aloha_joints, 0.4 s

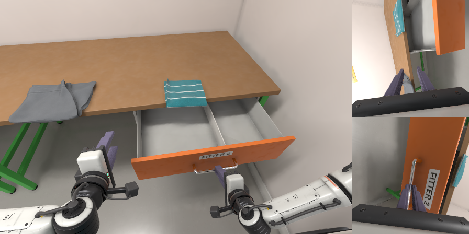R joints 48 46 -122 111 -28 -75 32, 395 -228 676, 79 -2 -61, 61 1 79, 12. L joints 50 45 -98 134 -21 -91 6, 457 148 885, 91 0 -42, -42 0 -91, 45. Torso joints 362. Base. Head -9 49. Camera 147 -12 1328, 65 -10 -75, -15 -99 0
[0.872, 0.788, -1.712, 2.345, -0.360, -1.585, 0.099, 0.35, 0.829, 0.810, -2.134, 1.936, -0.483, -1.302, 0.565, 0.09, 0.362, 0.000, 0.000, 0.000, -0.151, 0.850]

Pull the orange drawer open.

[0.872, 0.789, -1.712, 2.346, -0.360, -1.585, 0.100, 0.35, 0.823, 0.824, -2.143, 1.966, -0.482, -1.295, 0.552, 0.00, 0.362, 0.000, 0.000, 0.000, -0.150, 0.851]
